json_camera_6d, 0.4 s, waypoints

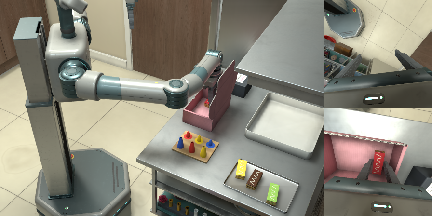R 258 -22 1923, 8 81 58, 50 -54 68, 46. L -183 -504 2253, -1 79 62, -14 -61 78, 128. Base. Camera 2040, 0 -78 -62
{"right": {"position": [0.258, -0.022, 1.923], "rotation": [-0.864, -0.235, 0.445, 0.497, -0.536, 0.683], "gripper": 0.046}, "left": {"position": [-0.183, -0.504, 2.253], "rotation": [-0.991, 0.079, -0.110, -0.135, -0.614, 0.778], "gripper": 0.128}, "base": [0.000, 0.000, 0.000]}

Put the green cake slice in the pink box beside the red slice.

{"right": {"position": [0.250, -0.081, 1.863], "rotation": [-0.868, -0.295, 0.400, 0.497, -0.537, 0.682], "gripper": 0.046}, "left": {"position": [-0.183, -0.504, 2.253], "rotation": [-0.991, 0.078, -0.110, -0.135, -0.614, 0.777], "gripper": 0.128}, "base": [0.000, 0.000, 0.000]}
